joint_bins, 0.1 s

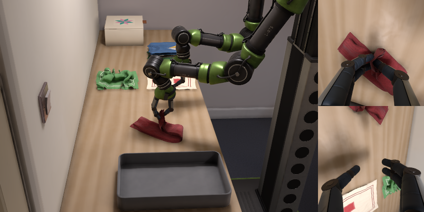R joints -9 -9 112 2 -112 9, 454 -169 123, 51 1 -86, 86 0 51, 50, tips 0 -34 146, 12 33 146, -12 33 146. L joints -25 18 69 14 -112 28, 504 6 55, 20 -2 -98, -98 -3 -20, 0, tips 0 12 145, 12 -2 146, -12 -2 146. Torso joints 747. Base. Camera 612 1371 914, -7 -86 -51, -100 7 1

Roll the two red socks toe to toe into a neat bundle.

128 128 128 128 128 128 103 128 128 128 128 128 128 128 128 128 128 132 119 126 129 127 2 128 144 133 128 110 133 128 111 132 128 128 128 128
